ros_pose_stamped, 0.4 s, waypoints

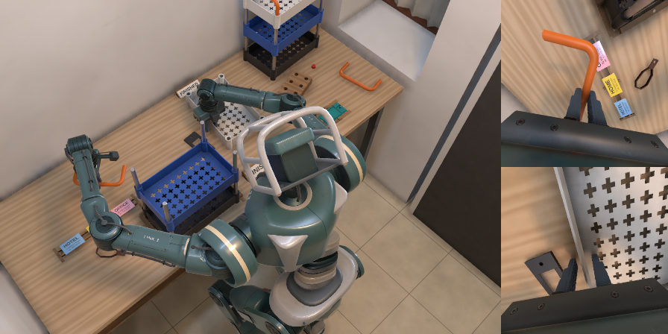R 590 -167 745, 0 -1 -100, -9 -100 1, 28. L 591 310 852, -1 -1 -100, -73 68 0, 13. Base. Camera -396 547 2317, 40 -37 -84, -67 -74 1
right_pose: {position: {x: 0.5904, y: -0.1669, z: 0.7446}, orientation: {x: 0.999, y: -0.044, z: 0.002, w: 0.005}}
right_gripper: {position: 0.0277}
left_pose: {position: {x: 0.5909, y: 0.3097, z: 0.8521}, orientation: {x: 0.398, y: -0.917, z: 0.003, w: 0.005}}
left_gripper: {position: 0.0126}
base: {forward: 0.0000, left: 0.0000, turn_left: 0.000}

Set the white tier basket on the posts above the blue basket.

right_pose: {position: {x: 0.5905, y: -0.1670, z: 0.7446}, orientation: {x: 0.999, y: -0.044, z: 0.002, w: 0.005}}
right_gripper: {position: 0.0001}
left_pose: {position: {x: 0.5909, y: 0.3096, z: 0.8522}, orientation: {x: 0.398, y: -0.917, z: 0.003, w: 0.004}}
left_gripper: {position: 0.0000}
base: {forward: 0.0001, left: 0.0000, turn_left: 0.000}
